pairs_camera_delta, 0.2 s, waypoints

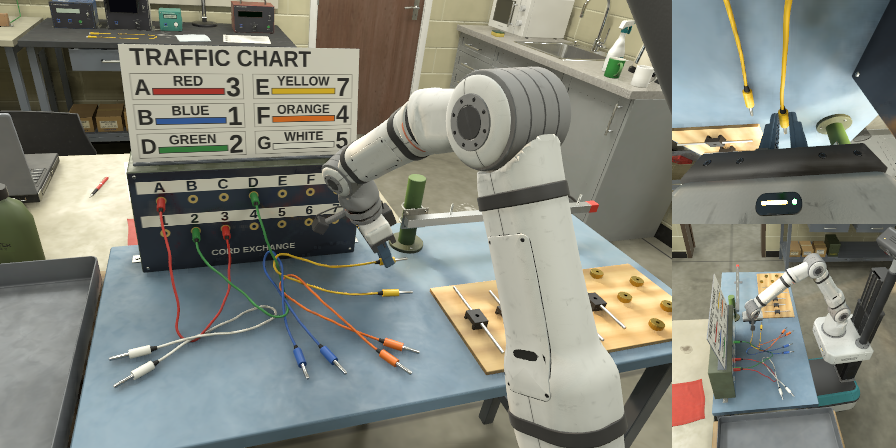R 100 67 965, 36 71 60, -31 -52 80, 13. Base. Camera 1464, 8 -85 -52

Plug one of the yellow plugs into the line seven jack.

position x=-7 y=-19 z=-19 rotation rx=+0.9 ry=-10.7 rz=-6.6 grip=-13
